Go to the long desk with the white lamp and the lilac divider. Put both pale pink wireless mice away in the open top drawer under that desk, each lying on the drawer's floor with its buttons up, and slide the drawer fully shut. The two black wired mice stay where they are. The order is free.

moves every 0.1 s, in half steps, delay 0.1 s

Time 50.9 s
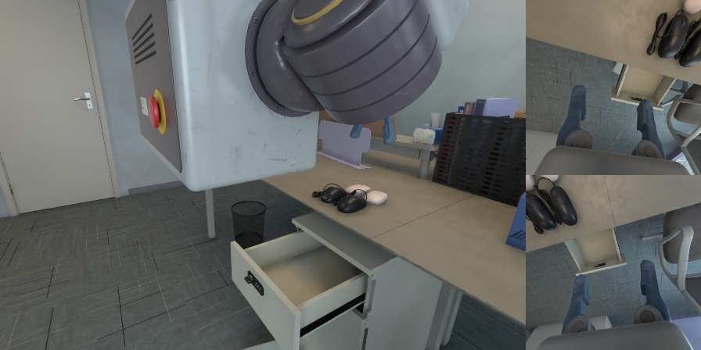C519 R557527394500600500552500414072e548447338 L515539473500600500552500414072e487444433

hold
B501502501
B503509505
B505518510
B508528515
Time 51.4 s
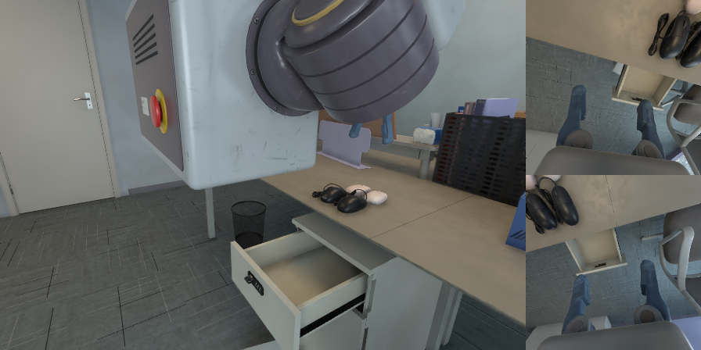C519 R555527398500600500553500415072e547447343 L512539476500600500553500415072e485444437

B510536520
B512544524
B514551527
B515556530
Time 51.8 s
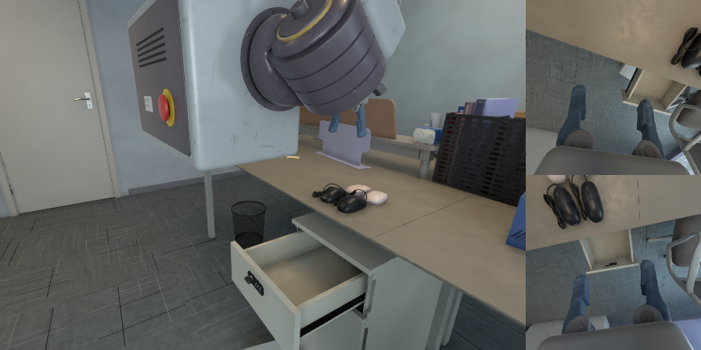C519 R548527418500600500558500418072e544447359 L500539493500600500558500418072e477444449

B516561533
B514564535
B511567536
B511568537
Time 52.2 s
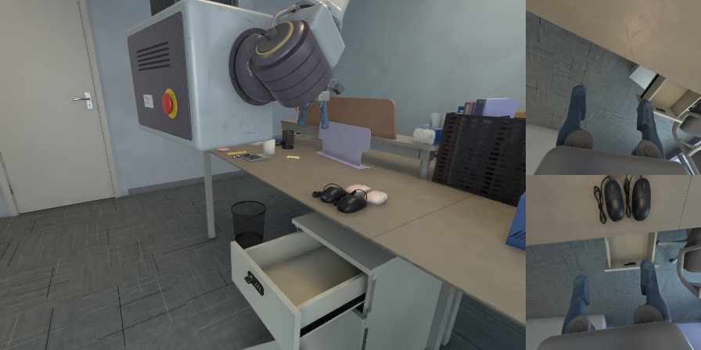C519 R529527455500600500567500425072e530447399 L473539525500600500567500425072e452444480

B512568537
B514566535
B515563533
B516558532
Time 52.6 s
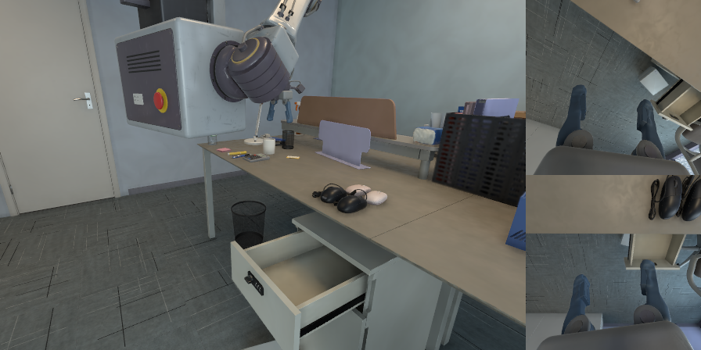C519 R509527483500600500573500432072e518447424 L447539548500600500573500432072e434444498

B515552529
B513546525
B511539521
B508531517
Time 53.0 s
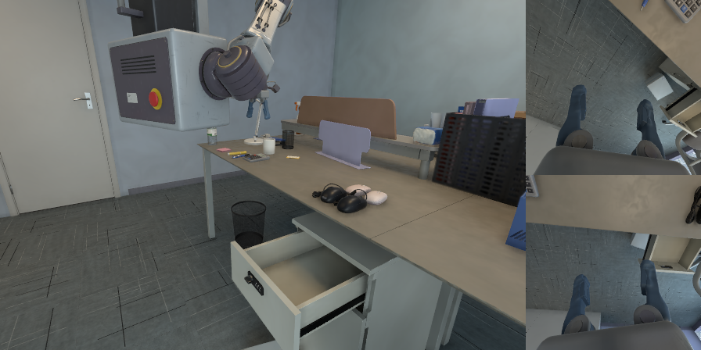C519 R491527508500600500579500438072e504447450 L424539566500600500579500438072e414444517

B506522512
B504513507
hold
hold
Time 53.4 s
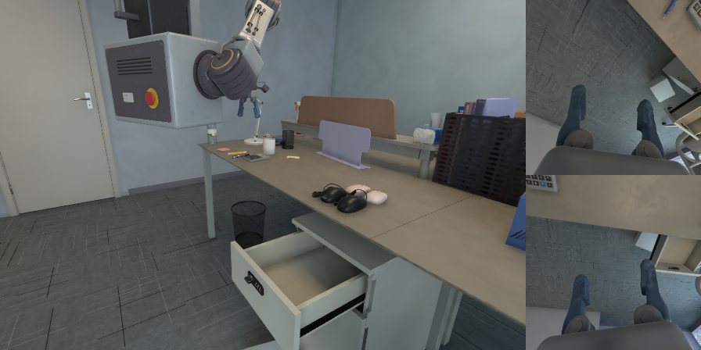C519 R483527517500600500581500441072e497447462 L414539573500600500581500441072e404444525

hold
hold
hold
R510506494500502500492
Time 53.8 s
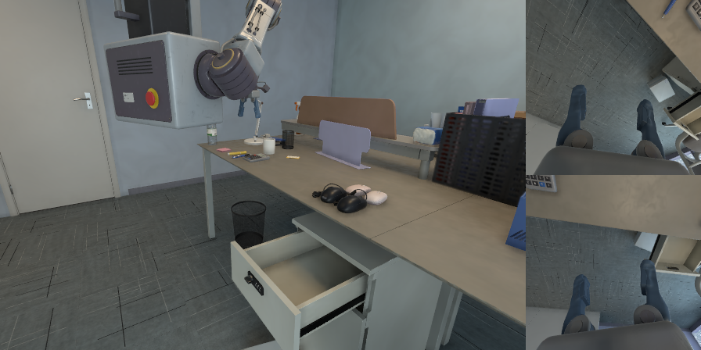C519 R484527516500600500581500441072e497447461 L415539573500600500581500441072e404444525

R524512486500504500500
R548522474500506500500
R570532465500508500500
R591542452500512500500
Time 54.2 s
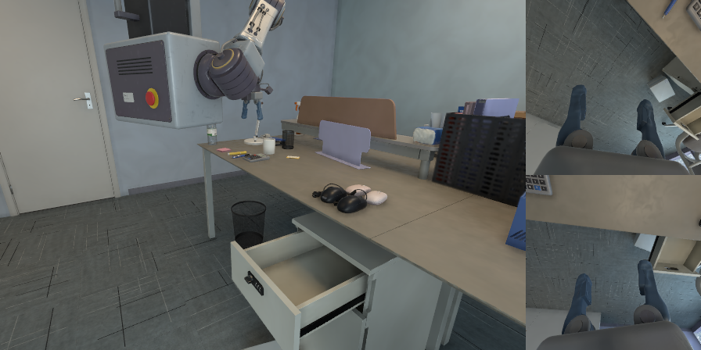C519 R489530513500600500579500439064e502447459 L415539573500600500581500441072e404444525

R603548445500514500500
R609552440500516500500
R613552438500516500500
R615554438500516500500
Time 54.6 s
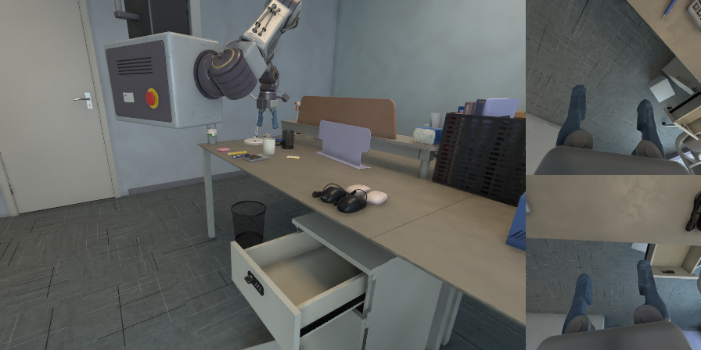C519 R506538504500600501574501433064e513449454 L415539573500600500581500441072e404444525

R615554438499516498500
R615554438497516499500
R615554438497516499500
R615554438500516500500
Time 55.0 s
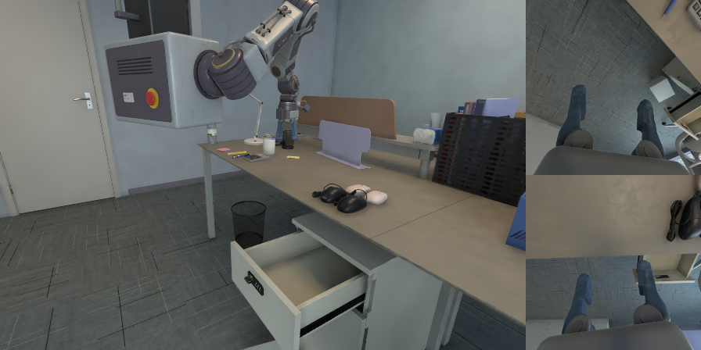C519 R524546494500600500568500427064e522453448 L415539573500600500581500441072e404444525

R617554437500516500500
R617554437500516500500
R618554439499516498500
R618554439499516498500
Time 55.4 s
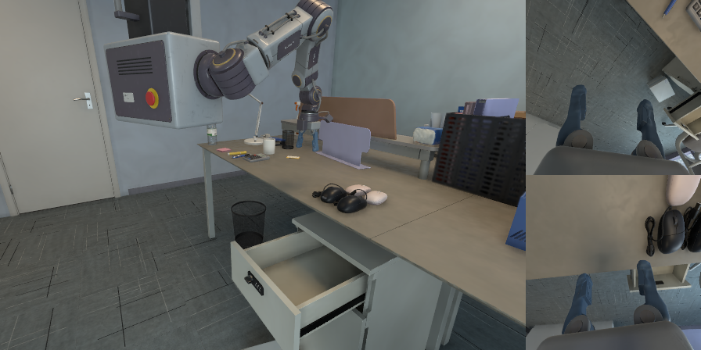C519 R540554486499600500562501422064e528457443 L415539573500600500581500441072e404444525

R616554439501514497500e542550470
R617554437501516497500
R615554438499516498500
R608550442499514498500
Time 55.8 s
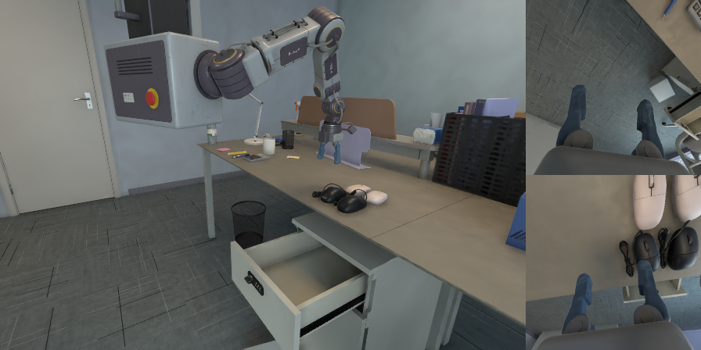C519 R560564474499600500554500416064e536467437 L415539573500600500581500441072e404444525

R598544449499512498500
R576534460502510499500
R553522472502508499500
R533514484
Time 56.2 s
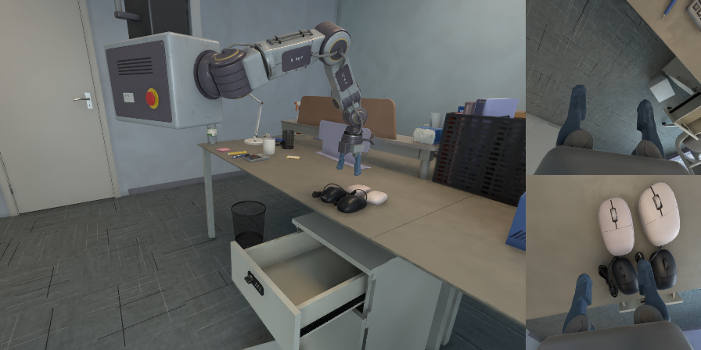C519 R573570467499600500549500413064e539474436 L415539573500600500581500441072e404444525

R520508492
hold
hold
hold
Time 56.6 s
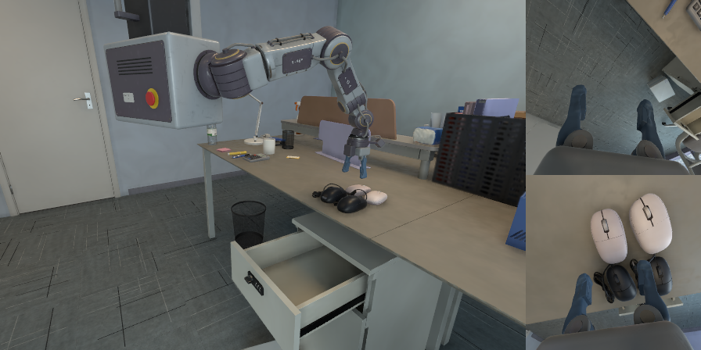C519 R576571466500600500548501412064e540475436 L415539573500600500581500441072e404444525

hold
R508512503
R516526508500502500500
R525548513
R527562517
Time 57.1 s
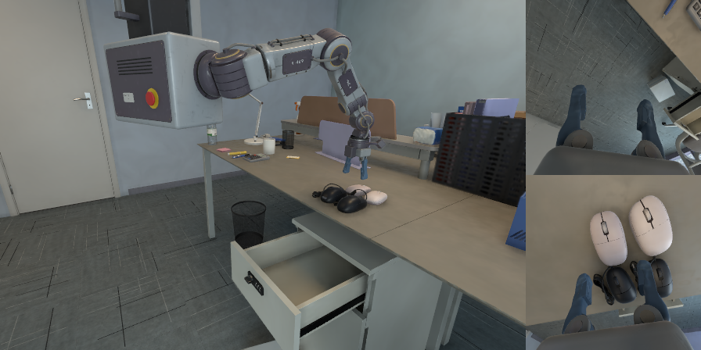C519 R577572466500600500548501412064e540477437 L415539573500600500581500441072e404444525

R521566513500502500500
R514560507
R506550504
R503542501
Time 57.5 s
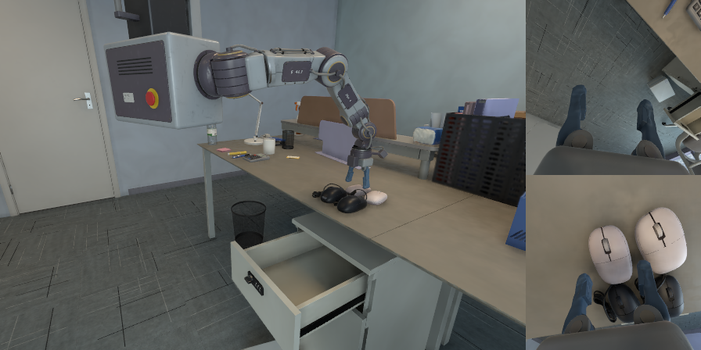C519 R580582468499600500547500412064e540487441 L415539573500600500581500441072e404444525

R500528500
hold
hold
hold
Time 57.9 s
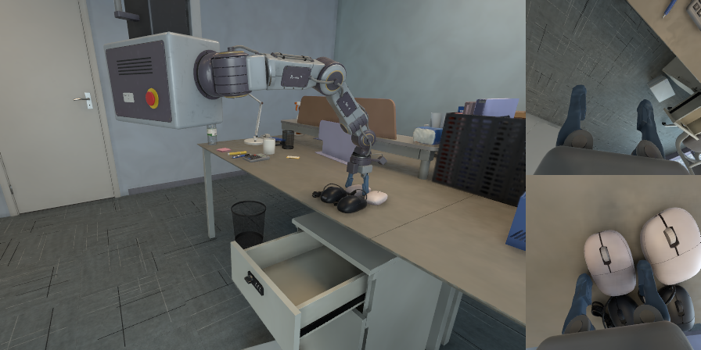C519 R580587469499600500547500412064e540492442 L415539573500600500581500441072e404444525

hold
R500500500500500500460
R500500500500500500460
R500500500500500500460
hold
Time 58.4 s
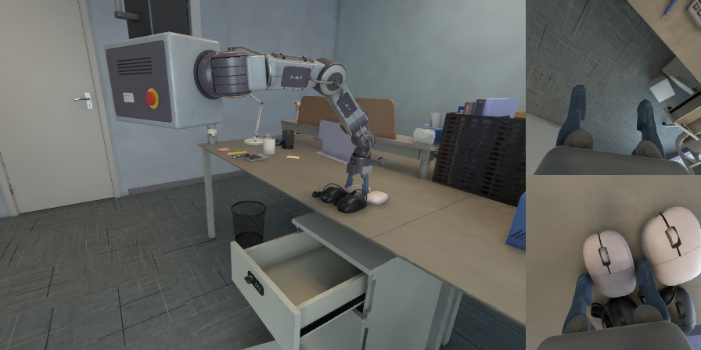C519 R580587468499600500547500412063e540492442 L415539573500600500581500441072e404444525

R500500500500500500460
R500500500500500500490
R500500500500500500490
R500500500500500500490
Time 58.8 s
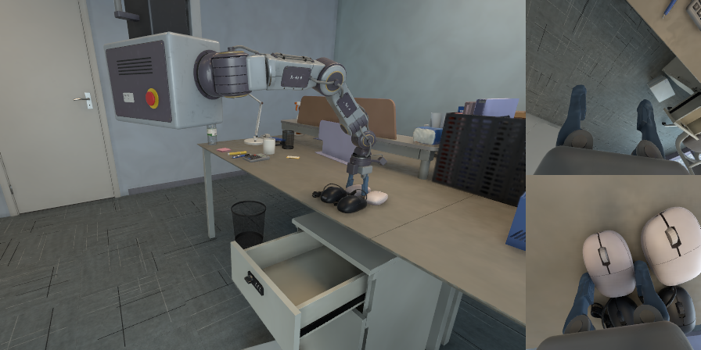C519 R580587468499600500547500412055e540492442 L415539573500600500581500441072e404444525

R501498502
R506488504
R514472507
R519446509
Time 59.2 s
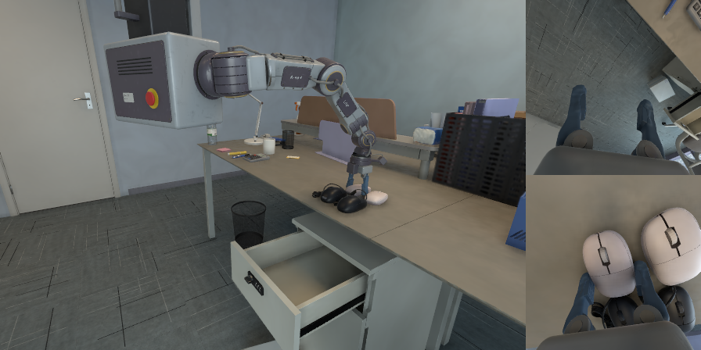C519 R581586469499600500547501412055e540492442 L415539573500600500581500441072e404444525

R518426506
R503420490
R481428469
R455450438498498501500
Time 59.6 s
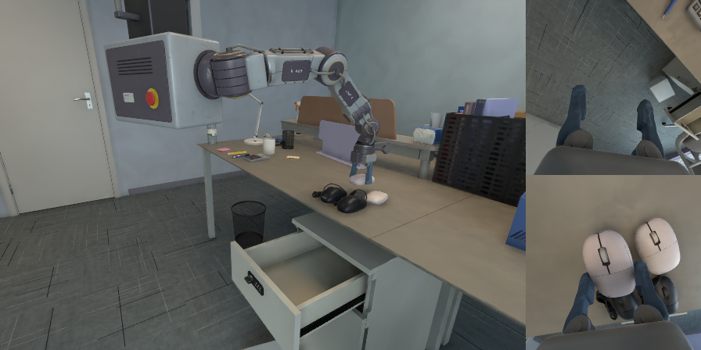C519 R582574468500600501547501412055e540482440 L415539573500600500581500441072e404444525

R435470414
R420486395498498501500
R411496388e503448386
R407500385500498500500
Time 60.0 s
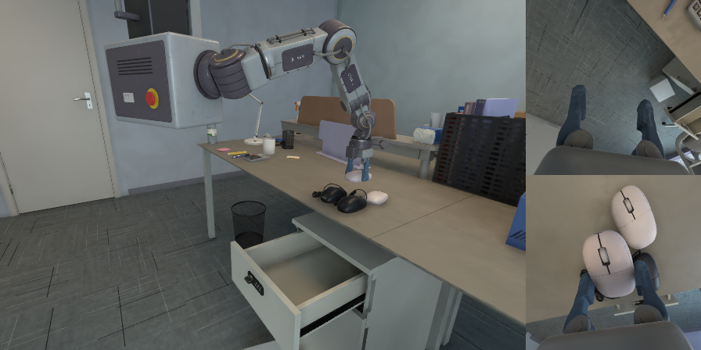C519 R572570454501600500548500412055e541470426 L415539573500600500581500441072e404444525

R405502384501496502500
R403502384
R403502384499496503500
R403508386e472474416
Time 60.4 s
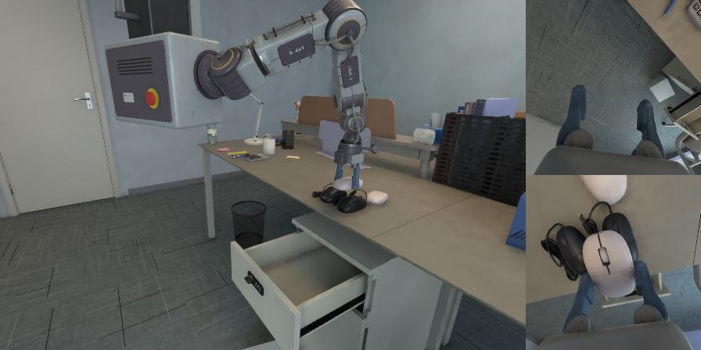C519 R559570438501600501549500413055e539466411 L415539573500600500581500441072e404444525

R404514388e471464451
R404526388499498503500e479468487
R409538390e494484511
R419558397500498500500e512520508
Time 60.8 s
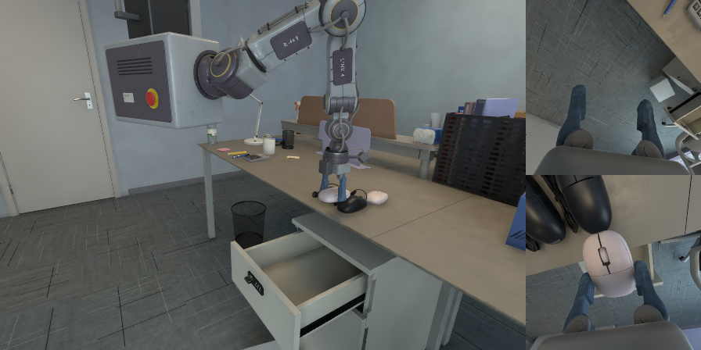C519 R544573421500600500550500414055e535462401 L415539573500600500581500441072e404444525

R428578409
R441600425
R454618441
R468630459500500500500
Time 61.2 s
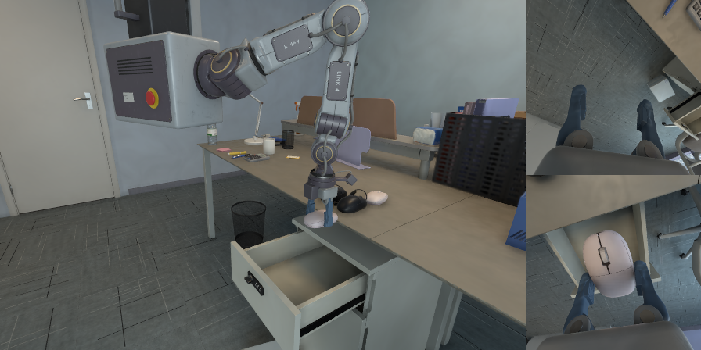C519 R533586407500600500551501414055e538468400 L415539573500600500581500441072e404444525

R479638474
R491640484
R497642488e413680384
R499642492
